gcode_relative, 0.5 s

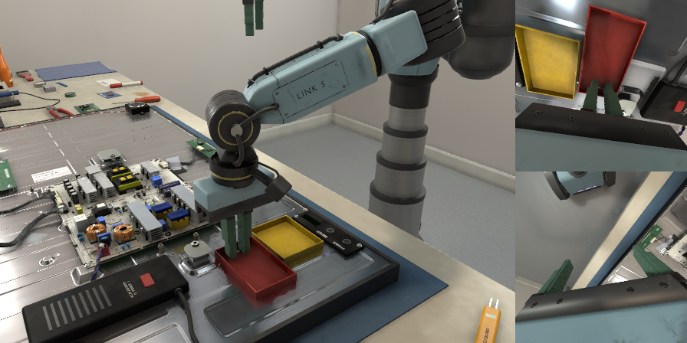R 414 81 1103, 0 0 -100, 0 100 0, 110. L 322 686 851, 1 -1 -100, 70 71 0, 13. Camera 170 1226 1245, 19 -88 -43, -98 -20 -3

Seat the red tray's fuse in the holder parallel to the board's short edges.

T2 G91 G1 X-13.1 Y-6.4 Z0.1 A0.0 B0.0 C0.0 S12.5
